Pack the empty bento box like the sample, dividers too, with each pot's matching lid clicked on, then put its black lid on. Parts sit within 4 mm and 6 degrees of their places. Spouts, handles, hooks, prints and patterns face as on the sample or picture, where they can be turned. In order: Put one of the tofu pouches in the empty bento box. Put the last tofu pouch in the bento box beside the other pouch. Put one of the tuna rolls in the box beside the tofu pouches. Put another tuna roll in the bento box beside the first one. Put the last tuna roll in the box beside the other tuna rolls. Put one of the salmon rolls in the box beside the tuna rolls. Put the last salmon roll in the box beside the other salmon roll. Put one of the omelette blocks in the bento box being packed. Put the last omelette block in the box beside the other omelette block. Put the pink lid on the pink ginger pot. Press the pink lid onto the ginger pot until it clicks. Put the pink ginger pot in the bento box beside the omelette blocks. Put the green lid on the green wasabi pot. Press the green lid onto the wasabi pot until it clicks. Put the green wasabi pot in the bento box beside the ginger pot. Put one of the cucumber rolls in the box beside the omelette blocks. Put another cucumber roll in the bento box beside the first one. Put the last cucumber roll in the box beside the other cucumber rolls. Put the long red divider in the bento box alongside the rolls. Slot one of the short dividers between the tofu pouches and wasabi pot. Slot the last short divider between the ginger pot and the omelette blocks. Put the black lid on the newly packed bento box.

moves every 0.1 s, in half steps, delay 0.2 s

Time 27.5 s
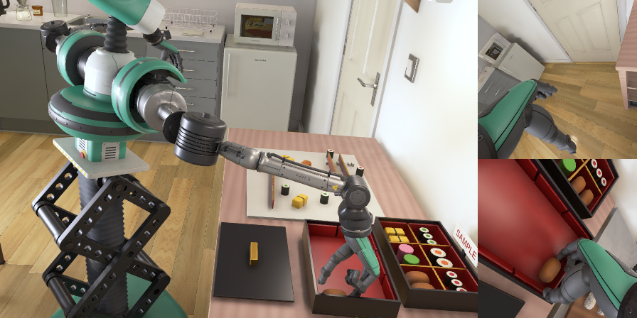C525 R566658438453586482588547497041t516508624i516586625m506544574r490540566l479539559e488589464 L438618697501600501435501424096t515512623i521394624m504394625r487393622l472396602e337585672

R503484501t499497500i499503500
R506464504
R507440515500498500500
R503426531501494497500t500499500
R501444564502488495500e472498487
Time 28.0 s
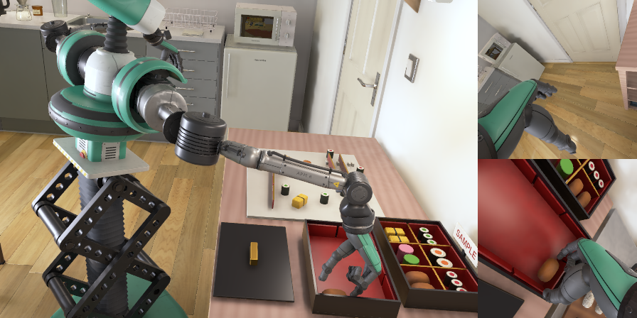C525 R567655438453586482588547497045t515506624i515588625m506544574r490540566l479539559e488589465 L438618697501600501435501424096t515512623i521394624m504394625r487393622l472396602e337585672

R500472595504482494500
R501494612504480494500
R500504615504480494500
R500508615506480493500
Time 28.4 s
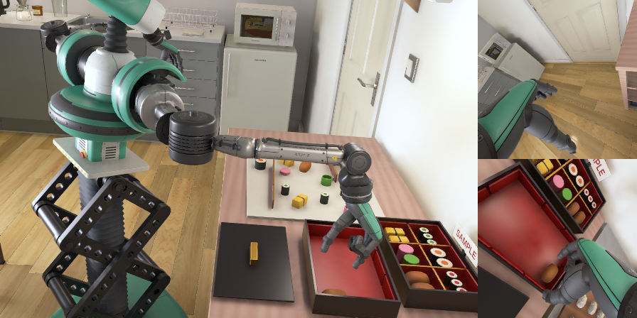C525 R568644451458588479590544505046t515505624i515589625m506544574r490540566l479539559e483588462 L438618697501600501435501424096t515512623i521394624m504394625r487393622l472396602e337585672

R499508613507480492500
R499508613507480492500
R500508615507478492500
R502506614508478494500e519508509
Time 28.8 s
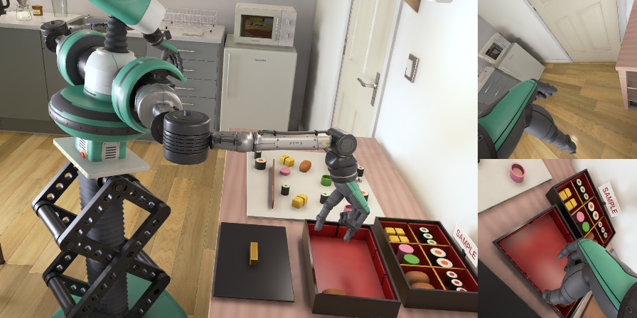C525 R568645475466591476590539519046t515505624i515589625m506544574r490540566l479539559e481587461 L438618697500600501435501424096t515512623i521394624m504394625r487393622l472396602e337585672

R502506614508480494500e522512510
R502506614508480494500
R501506612508478494500
R500508610508478494500
